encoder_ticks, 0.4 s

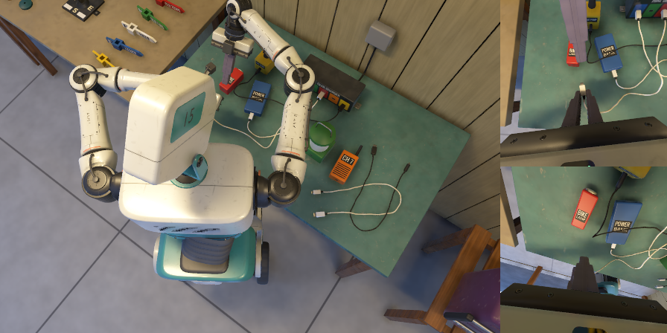R joints 97 12 -90 52 -59 105 67, 486 -50 933, -42 21 -89, -37 -93 -4, 0. L joints 95 19 -86 117 -102 88 74, 409 -7 902, 31 -13 -94, -40 -91 -1, 13. Torso joints 275. Base. Camera -240 -192 2095, 33 4 -94, 4 -100 -3
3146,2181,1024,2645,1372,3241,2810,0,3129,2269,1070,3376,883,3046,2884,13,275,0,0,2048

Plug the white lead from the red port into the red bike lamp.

3138,2283,1008,2766,1275,3060,2857,0,3047,2339,1022,3301,822,2924,2637,0,275,0,0,2048
